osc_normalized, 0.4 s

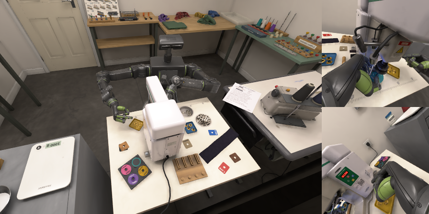R 584 -286 855, 34 92 -18, 94 -35 0, 0, tips 21 44 80, 17 48 125, 6 44 74, -10 40 66, -22 39 60. L 507 -138 831, 16 -76 -63, -98 -19 -2, 7, tips 17 -30 106, 18 -61 108, 6 -43 70, -10 -41 63, -21 -39 57. Base. Camera 1119 -190 1515, -67 10 -73, 10 99 4

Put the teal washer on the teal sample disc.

[0.000, 0.000, 0.000, 0.000, 0.000, 0.000, 1.00, 0.000, 0.000, 0.000, 0.000, 0.000, 0.000, 0.000, 0.000, 0.000, 0.000, 0.000, 0.000, 0.000, 0.000, 0.000, 0.017, -0.032, -0.037, 0.000, 0.000, 0.000, 0.88, 0.000, 0.000, 0.000, 0.000, 0.000, 0.000, 0.000, 0.000, 0.000, 0.000, 0.000, 0.000, 0.000, 0.000, 0.000, 0.000, 0.000, 0.000]
